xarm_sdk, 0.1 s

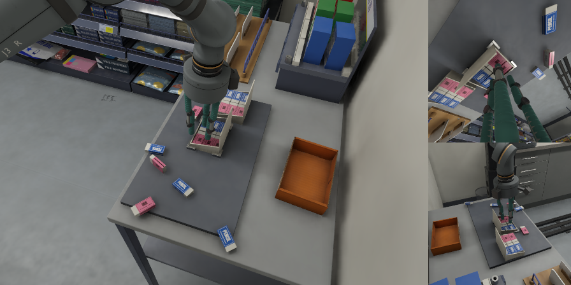R 601 -226 903, 0 6 -100, -100 1 0, 37. Camera 122 -396 1483, 60 17 -78, 31 -95 4
arm.set_servo_cartesian([601.3, -225.5, 902.5, 179.8, 3.4, -90.4])
arm.set_gripper_position(245)

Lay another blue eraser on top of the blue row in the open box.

arm.set_servo_cartesian([599.1, -225.6, 903.5, 179.8, 3.3, -90.3])
